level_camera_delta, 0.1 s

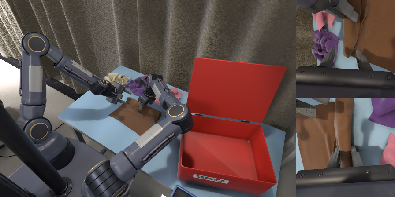R -32 840 748, -31 95 6, 61 15 78, 27. L -126 793 778, 54 75 39, -48 65 -59, 52. Base. Camera 868, 0 72 70, 100 0 0

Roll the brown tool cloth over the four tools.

R500504498508500494498 L497497505492500507500 B500500500
